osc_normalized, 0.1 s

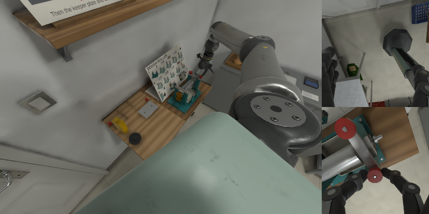R 483 -677 175, 1 -2 -100, -15 -99 2, 21, tips 0 -21 145, 23 104 128, 0 17 150, -23 102 130. L 294 468 577, 0 -2 -100, 0 -100 2, 126, tips 0 76 145, 23 -74 147, 0 -74 147, -23 -74 147. Base. Head -36 56. Camera 112 -44 766, 45 -32 -83, -59 -81 0

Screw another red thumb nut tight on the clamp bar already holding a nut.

[0.000, 0.000, 0.000, -0.001, -0.003, 0.045, 0.66, 0.000, -0.013, 0.002, 0.000, 0.000, 0.000, 0.000, 0.012, 0.003, 0.000, 0.000, 0.000, 0.000, 0.000, 0.000, 0.000, 0.000, 0.000, -1.00, 0.000, 0.000, 0.000, 0.000, 0.000, 0.000, 0.000, 0.000, 0.000, 0.000, 0.000, 0.000, 0.000, 0.000, 0.000, 0.000, 0.000]
